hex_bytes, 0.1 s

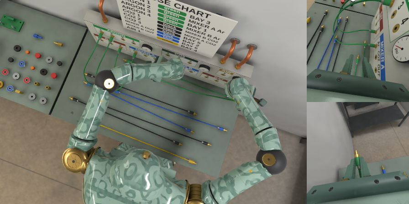R 456 1042 150, 60 77 -22, -34 0 -94, 15. L -31 1095 340, -60 76 24, 39 1 92, 28. Base. Camera 2072, 0 99 16, 100 0 0

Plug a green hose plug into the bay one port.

8337FA804800800800FFF77B80489281E8007E2BFD800800800
